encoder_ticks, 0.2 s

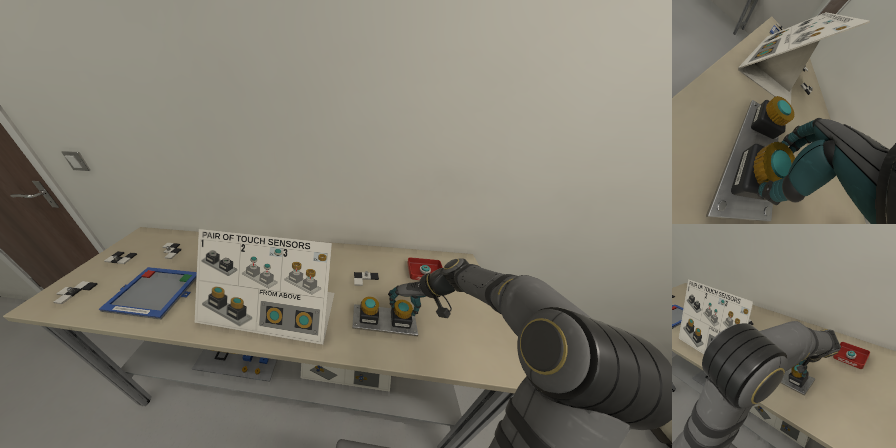R joints 38 25 32 105 31 48 -96, 482 24 73, 0 0 -100, 41 91 0, 47, tips 13 8 105, 18 68 105, 3 68 105. Torso joints 518. Base. Camera 28 170 660, 83 11 -55, 13 -99 0
2484,2330,2410,3243,2406,2596,957,47,13,8,105,18,68,105,3,68,105,518,0,0,2048

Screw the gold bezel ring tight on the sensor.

2446,2192,2385,3409,2513,2335,1216,33,15,29,102,17,55,103,3,62,104,518,0,0,2048
